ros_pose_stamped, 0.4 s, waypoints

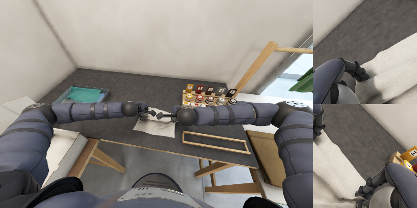R 460 -66 911, 2 1 -100, 100 6 2, 0, tips 15 36 125, 24 50 126, 8 51 126, -10 43 56, -22 42 51. L 500 118 875, 2 0 -100, -99 13 -2, 60, tips 15 -11 124, 24 -84 125, 6 -89 126, -10 -41 66, -21 -39 59. Base. Head 5 50. Camera 127 6 1436, 64 6 -77, 9 -100 0
right_pose: {position: {x: 0.4596, y: -0.0662, z: 0.9113}, orientation: {x: 0.685, y: 0.728, z: 0.009, w: 0.006}}
right_gripper: {position: 0.0000}
right_thumb: {thumb_x: 0.0149, thumb_y: 0.0359, thumb_z: 0.1253}
right_index: {index_x: 0.0237, index_y: 0.0495, index_z: 0.1255}
right_middle: {middle_x: 0.0080, middle_y: 0.0505, middle_z: 0.1258}
right_ring: {ring_x: -0.0100, ring_y: 0.0431, ring_z: 0.0557}
right_little: {little_x: -0.0218, little_y: 0.0415, little_z: 0.0511}
left_pose: {position: {x: 0.5003, y: 0.1184, z: 0.8755}, orientation: {x: -0.658, y: 0.753, z: -0.006, w: 0.008}}
left_gripper: {position: 0.0598}
left_thumb: {thumb_x: 0.0150, thumb_y: -0.0112, thumb_z: 0.1244}
left_index: {index_x: 0.0238, index_y: -0.0836, index_z: 0.1254}
left_middle: {middle_x: 0.0064, middle_y: -0.0885, middle_z: 0.1260}
left_ring: {ring_x: -0.0098, ring_y: -0.0405, ring_z: 0.0664}
left_little: {little_x: -0.0210, little_y: -0.0393, little_z: 0.0593}
base: {forward: 0.0000, left: 0.0000, turn_left: 0.000}
head: {pan: 0.086, tilt: 0.871}

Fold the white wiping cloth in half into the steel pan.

right_pose: {position: {x: 0.4596, y: -0.0666, z: 0.9108}, orientation: {x: 0.685, y: 0.728, z: 0.009, w: 0.006}}
right_thumb: {thumb_x: 0.0170, thumb_y: 0.0593, thumb_z: 0.1164}
right_index: {index_x: 0.0201, index_y: 0.0375, index_z: 0.1208}
right_middle: {middle_x: 0.0054, middle_y: 0.0400, middle_z: 0.1199}
right_ring: {ring_x: -0.0099, ring_y: 0.0427, ring_z: 0.0558}
right_little: {little_x: -0.0212, little_y: 0.0406, little_z: 0.0517}
left_pose: {position: {x: 0.4982, y: 0.1187, z: 0.8736}, orientation: {x: -0.658, y: 0.753, z: -0.007, w: 0.009}}
left_gripper: {position: 0.0343}
left_thumb: {thumb_x: 0.0162, thumb_y: -0.0304, thumb_z: 0.1218}
left_index: {index_x: 0.0228, index_y: -0.0745, index_z: 0.1244}
left_middle: {middle_x: 0.0064, middle_y: -0.0775, middle_z: 0.1236}
left_ring: {ring_x: -0.0098, ring_y: -0.0405, ring_z: 0.0634}
left_little: {little_x: -0.0210, little_y: -0.0393, little_z: 0.0573}
base: {forward: 0.0001, left: 0.0000, turn_left: -0.001}
head: {pan: 0.088, tilt: 0.872}
